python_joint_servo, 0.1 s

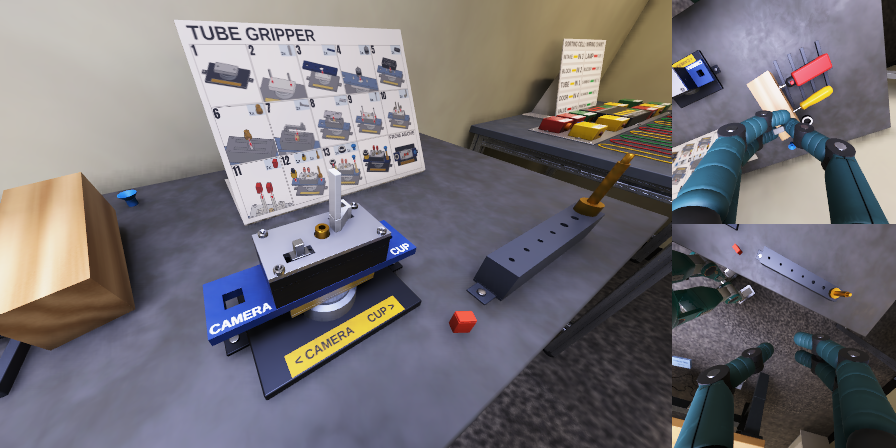R joints 77 96 -47 124 111 -99 83, 329 -329 274, 0 -1 -100, 85 -53 0, 22, tips 0 -20 145, 12 19 146, -12 20 147. L joints 127 99 -104 124 -65 88 140, 327 324 278, 0 -1 -100, -7 100 -1, 0, tips 0 8 146, 12 -1 144, -12 -13 147. Torso joints 485. Base. Head 0 38. Camera 194 0 235, 79 0 -61, 0 -100 0
right.servo_j([1.345, 1.670, -0.822, 2.156, 1.944, -1.731, 1.440])
right.gripper.move(0.022)
right.move_thumb(0.000, -0.020, 0.145)
right.move_index(0.012, 0.019, 0.146)
right.move_middle(-0.012, 0.020, 0.147)
left.servo_j([2.214, 1.728, -1.816, 2.172, -1.139, 1.532, 2.447])
left.gripper.move(0.000)
left.move_thumb(0.000, 0.008, 0.146)
left.move_index(0.012, -0.001, 0.144)
left.move_middle(-0.012, -0.013, 0.147)
torso.move(0.485)
base.move(0.000, 0.000, 0.000)
head.move(-0.002, 0.659)

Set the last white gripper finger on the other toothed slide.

right.servo_j([1.345, 1.670, -0.823, 2.155, 1.944, -1.731, 1.439])
right.move_thumb(0.000, -0.019, 0.146)
left.servo_j([2.210, 1.670, -1.783, 2.174, -1.105, 1.514, 2.347])
left.move_thumb(0.000, 0.000, 0.142)
left.move_middle(-0.012, 0.000, 0.142)
